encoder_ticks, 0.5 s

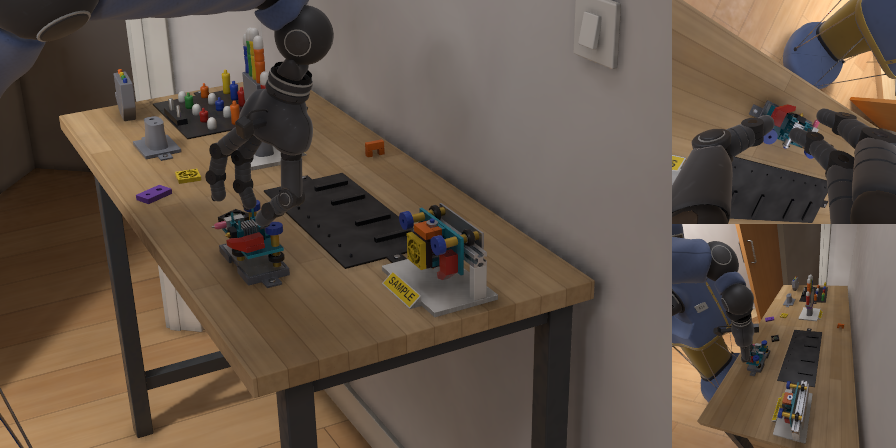R joints 140 39 -129 113 -71 52 28, 608 -225 118, -31 15 -94, -57 77 31, 38, tips 0 -25 177, 15 52 178, -15 19 178. Torso joints 404. Base. Camera 450 -1667 759, 17 89 -42, 98 -21 -5
3639,2495,578,3334,1235,2638,2370,38,0,-25,177,15,52,178,-15,19,178,404,0,0,2048

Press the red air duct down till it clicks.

3674,2504,577,3393,1260,2585,2226,78,0,-53,177,15,51,178,-15,52,178,404,0,0,2048
